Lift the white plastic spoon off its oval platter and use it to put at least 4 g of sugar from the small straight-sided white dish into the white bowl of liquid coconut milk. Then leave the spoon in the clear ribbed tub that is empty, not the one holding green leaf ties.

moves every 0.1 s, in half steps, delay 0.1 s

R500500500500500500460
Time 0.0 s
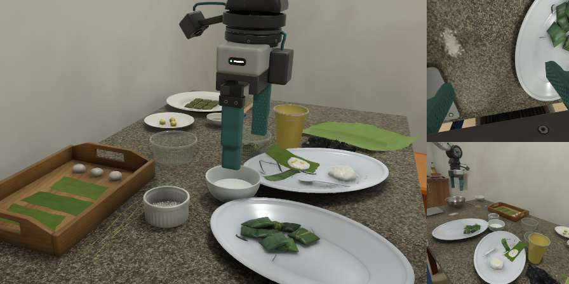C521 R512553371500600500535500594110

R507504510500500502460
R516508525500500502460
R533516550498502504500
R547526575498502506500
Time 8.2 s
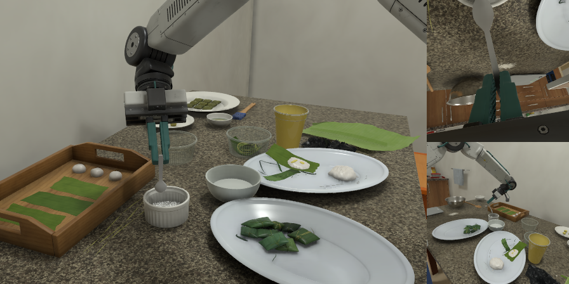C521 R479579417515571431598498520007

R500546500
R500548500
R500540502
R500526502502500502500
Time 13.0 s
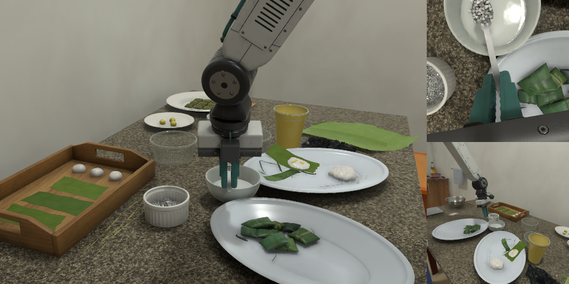C521 R511595430504598520600496498007

R503472510450506503500
R499472512450506503500
R497474514450504505500
R499474518450504505500
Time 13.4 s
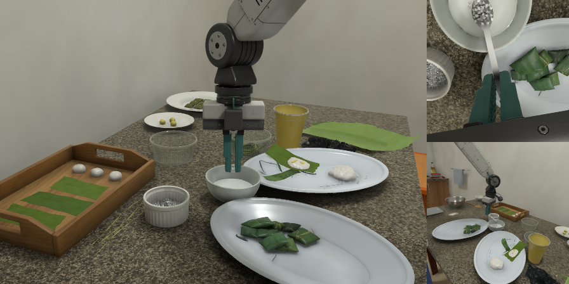C521 R512589433502598482600496494007

R501476522450504505500
R501478522450506505500
R493476516458506505500
R482474505468508504500
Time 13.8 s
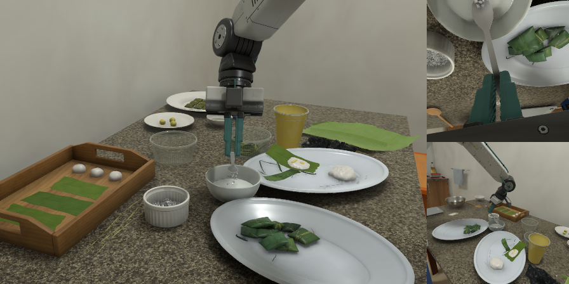C521 R512583437497584446600498491007

R455470481480514503500
R430470460488522501500
R409480444492528502500
R400496440494532502500
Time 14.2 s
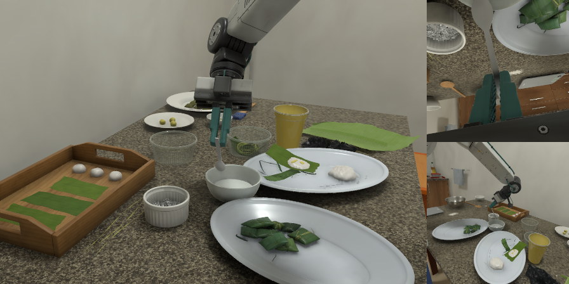C521 R502576434488574433598498481007

R404506440494530502500
R415510449494524502500
R440514462498516502500
R465516476500510502500
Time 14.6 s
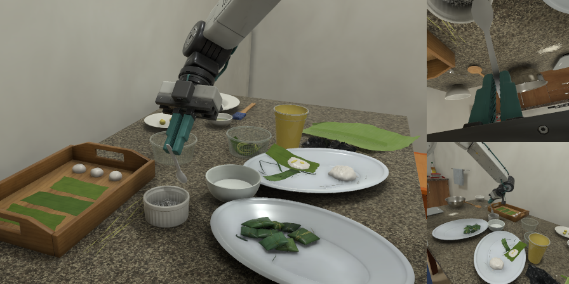C521 R481577422474570434592498461007

R485510489
R494504498500502500500
hold
hold
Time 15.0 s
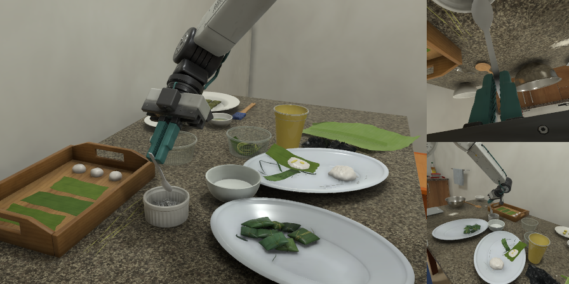C521 R476579418470570435590498457007

R502518500
R502536500
R500546500
R500546500
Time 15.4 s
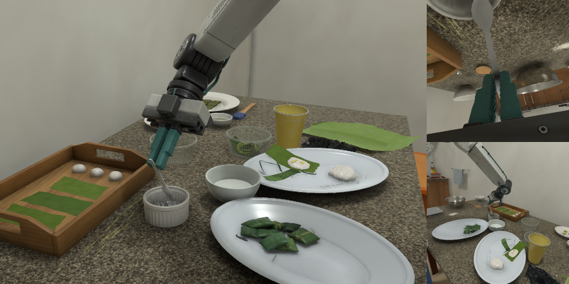C521 R477583418470570435590498457007

R500540500
R500526500502500500500
R498520498512500495500
R496516494523500489500
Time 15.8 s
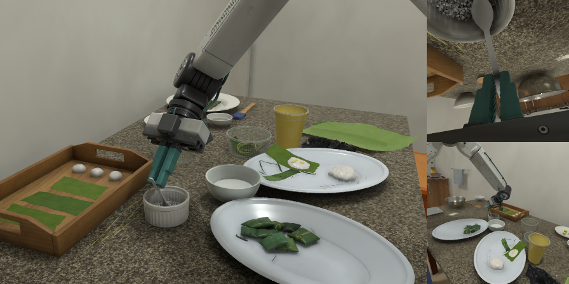C521 R476591418470570435590499457007

R497516492527500486500
R498516496529500484500
R498516500529500484500
R502518502527500486500
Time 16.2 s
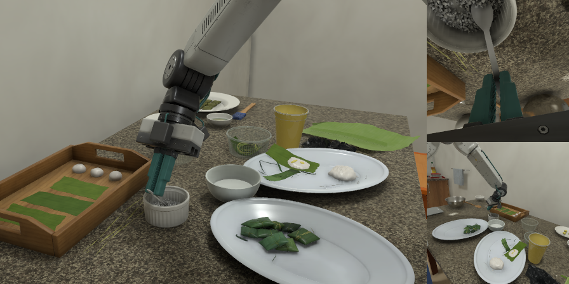C521 R476595417478584450590498457007

R502516506525500488500
R501514510523500489500
R503514510519500491500
R505512510514500493500
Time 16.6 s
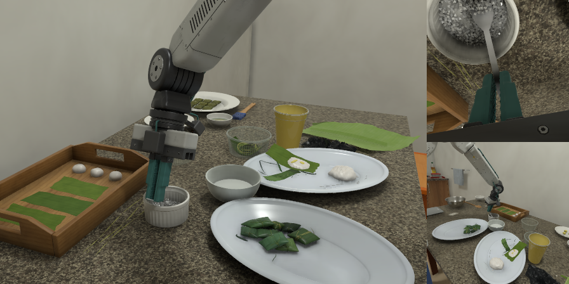C521 R476599419487593467590497456007

R503508508512500495500
R502506508510500495500
R500504504510500495500
R500502498510500495500
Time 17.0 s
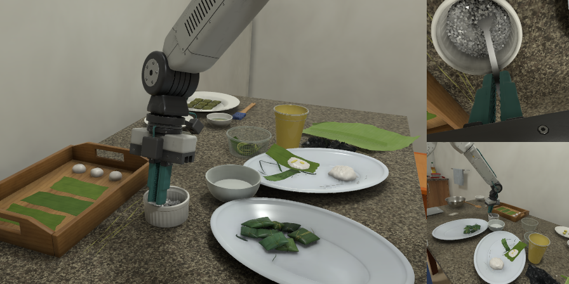C521 R477601421491597476590497456007

R498498494514500493500
R496498494519500491500
R496500494521500489500
R497502492523500487500
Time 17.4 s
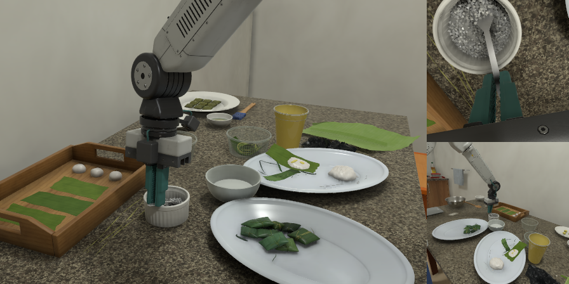C521 R476601420497599487590497456007

R498504492525500486500
R498504494529500484500
R498506496531500484500
R496504496529500486500
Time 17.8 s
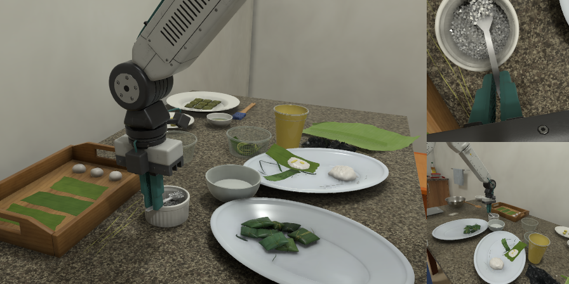C521 R476602418507600506589496455007

R494496496525500488500
R492484494521500489500
R491480491516500493500
R492480494512500495500
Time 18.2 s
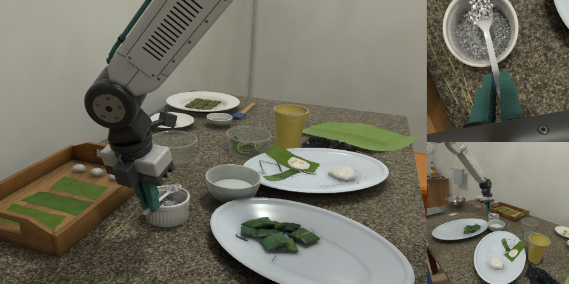C521 R475601417517595525589496454007

R496486498
hold
hold
hold
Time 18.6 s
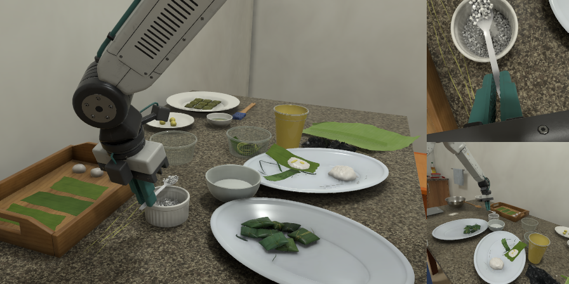C521 R473598416519593531589497454007

hold
hold
R516500507500502500500
R533500518
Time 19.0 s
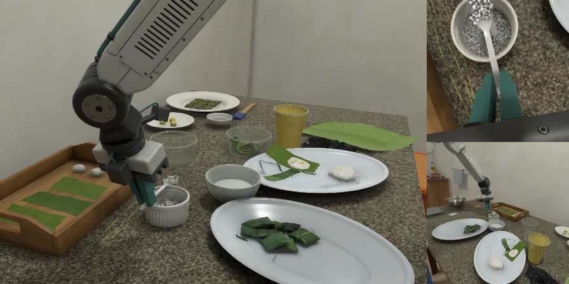C521 R473598416519593530589497454007

R554498533498502500500
R570498542498504500500
R577496547498504502500
R579494547496504502500
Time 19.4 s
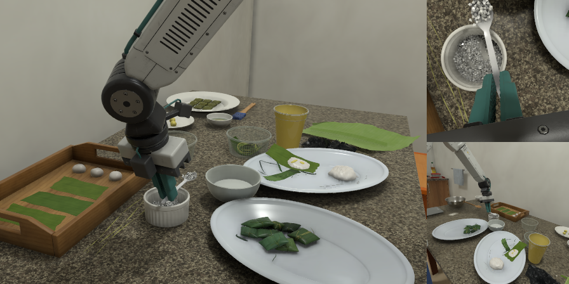C521 R484598423520594529588497452007

R570490542490504505500
R556486534481504511500
R539478522469504516500
R521474511461504522500
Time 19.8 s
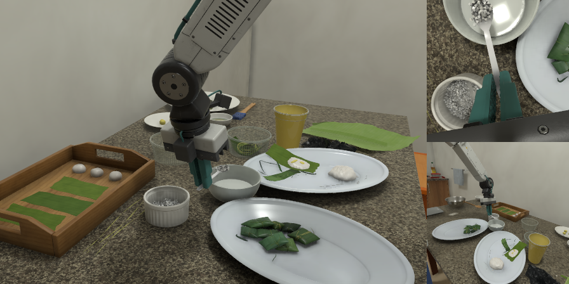C521 R500596432515597521586497450007

R511472511456502525500
R509470513454502527500
R507470514454502529500
R509472515454502529500
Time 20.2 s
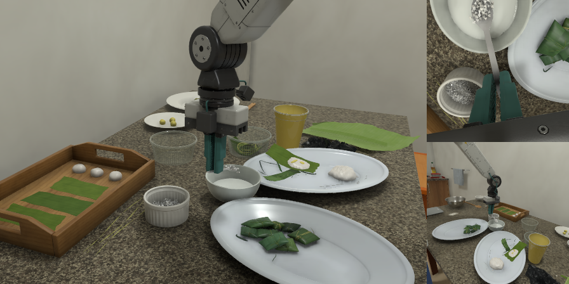C521 R503590435497599488586496449007

R509474517454500527500
R509476519456500527500
R511476523460502528500
R506472526467502522500
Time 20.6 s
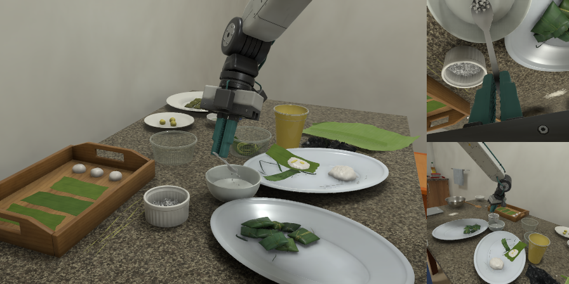C521 R505584439477587456586497449007

R488460533483502511500
R465450542502504500500
R442460561514506493500
R427480582519508489500
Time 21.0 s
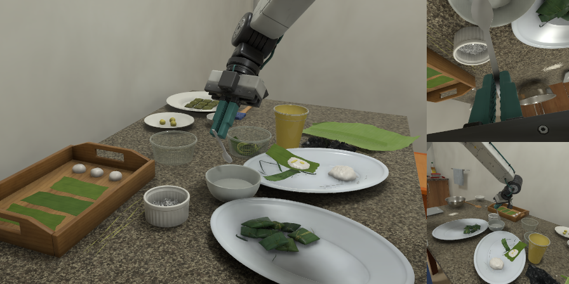C521 R503575447468578446585499447007

R420496591521508489500
R418506593521508489500
R416516593521508487500
R420522593523508489500
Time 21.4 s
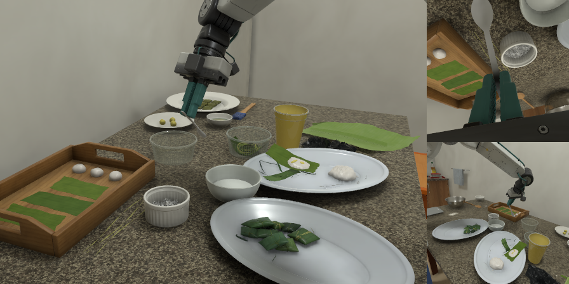C521 R486573466472587460582500443007

R427532584521508491500
R437540574519508491500
R455536553514504493500
R472526534508502497500
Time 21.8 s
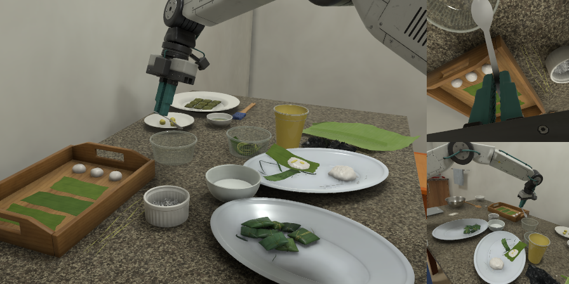C521 R470579484478594474579502439007

R487514517
R496506506502502500500
hold
hold
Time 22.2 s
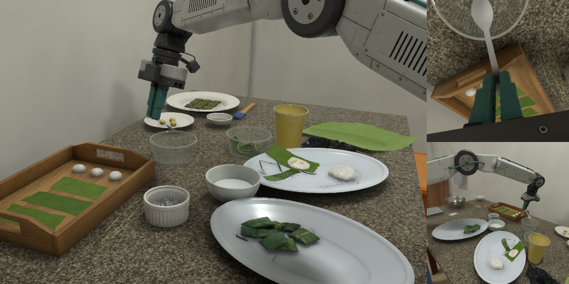C521 R466583489479595478578503438007

R504516506
R509534513
R513550519
R515552521
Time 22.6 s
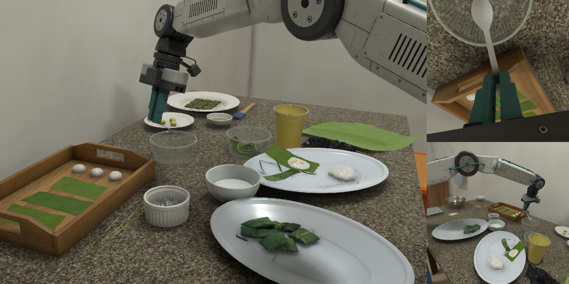C521 R467587490479595478578503438007

R515554519
R513544515
R507530510
R504518506
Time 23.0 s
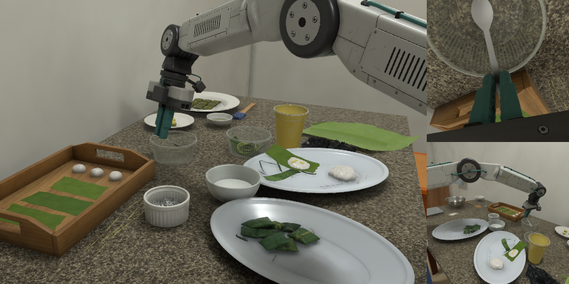C521 R470598495479595478578503438007

hold
R502502502
hold
hold
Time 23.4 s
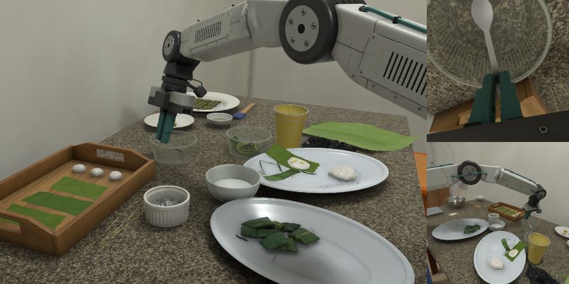C521 R470600496479595478578503438007

R500498498500500500514
hold
hold
R500500500
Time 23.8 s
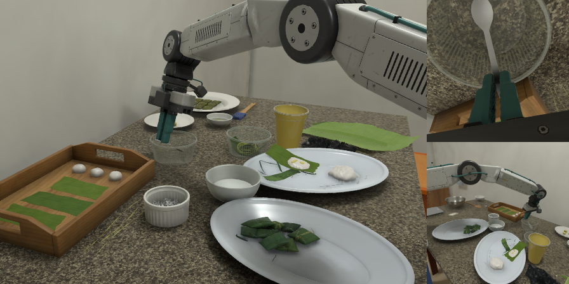C521 R470600495479595478578503438007

hold
hold
R500496500
R502482502
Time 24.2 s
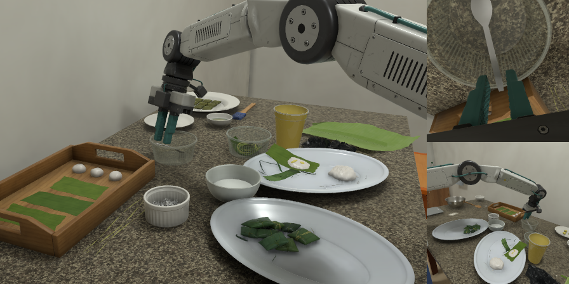C521 R470600495479595478578503438021

R508464504
R516446497502500498500
R525434482502498496500
R539430454506498494500
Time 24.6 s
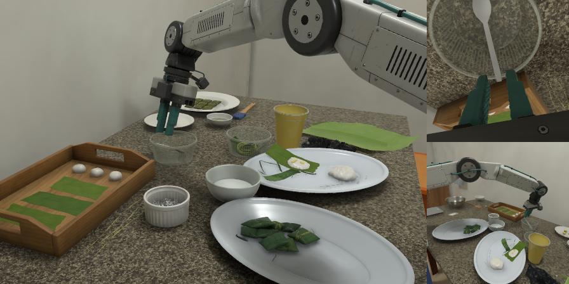C521 R472593496479595479578503438021

R550436433509500491500
R553434423509498491500
R550444431509498491500
R537458446506500492500
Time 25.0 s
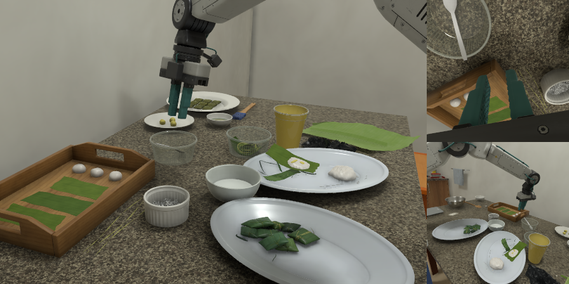C521 R482578483485598484579502439021

R524474465502500494500
R513488485
R504496496500500498500
R500500500
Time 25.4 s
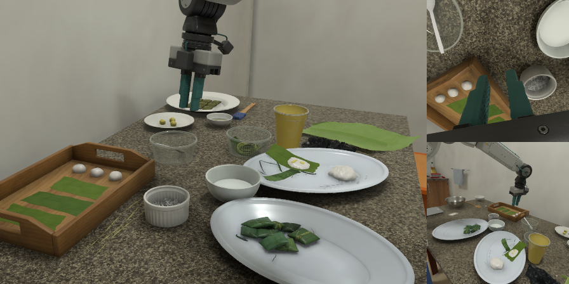C521 R488572474489599487579501439021

hold
hold
hold
hold
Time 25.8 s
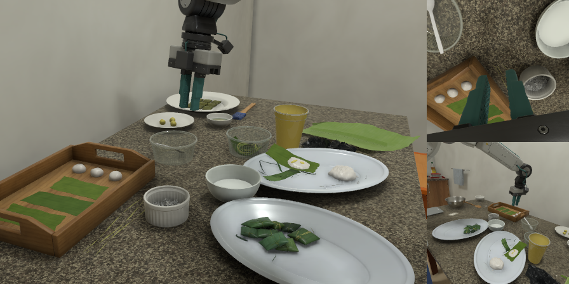C521 R488572474489599487579501439021

R500500500
hold
hold
hold
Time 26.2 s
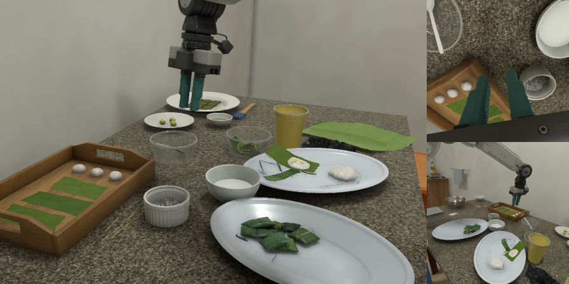C521 R488572474489599487579501439021

hold
hold
hold
hold
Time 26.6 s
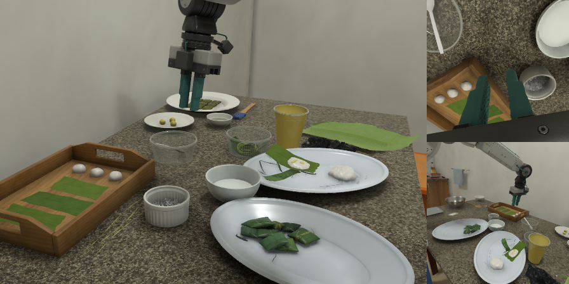C521 R488572474489599487579501439021

hold
hold
hold
hold
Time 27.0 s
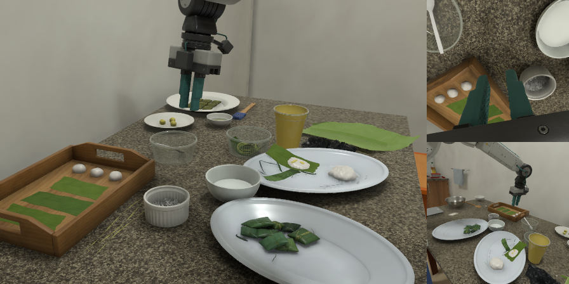C521 R488572474489599487579501439021

done
